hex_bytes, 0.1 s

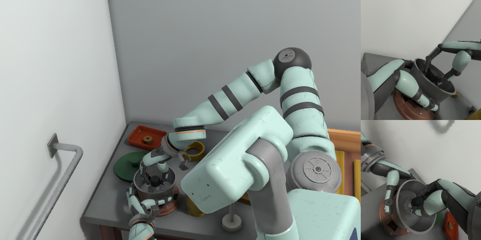R -119 999 1013, 0 100 0, -99 0 17, 23, tips 13 21 105, 18 58 106, 3 55 106. L -124 1024 999, 57 17 81, 82 0 -57, 81, tips 12 12 102, 17 -100 98, 3 -97 101. Base. Camera 1072, -3 62 79, 100 5 0

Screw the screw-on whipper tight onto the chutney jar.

8018088067FC803864E9B80284C7E78007D27E780C7E07EA800800800800800800000800800800800800800800800800800800800
